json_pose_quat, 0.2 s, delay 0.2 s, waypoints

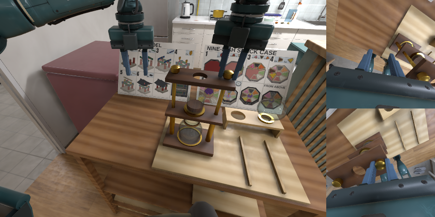R 499 -66 316, -1 0 -100, -27 -96 0, 25. L 502 196 293, 0 0 -100, 23 -97 0, 42. Base. Camera 111 19 492, 75 18 -64, 23 -97 0
{"right": {"position": [0.499, -0.066, 0.316], "rotation": [0.001, -0.990, 0.138, 0.005], "gripper": 0.025}, "left": {"position": [0.502, 0.196, 0.293], "rotation": [0.000, -0.993, -0.114, -0.001], "gripper": 0.042}, "base": [0.000, 0.000, 0.000]}

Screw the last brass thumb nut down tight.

{"right": {"position": [0.500, -0.066, 0.315], "rotation": [-0.001, -0.811, 0.585, 0.001], "gripper": 0.000}, "left": {"position": [0.504, 0.196, 0.292], "rotation": [0.000, -0.993, -0.115, -0.001]}}
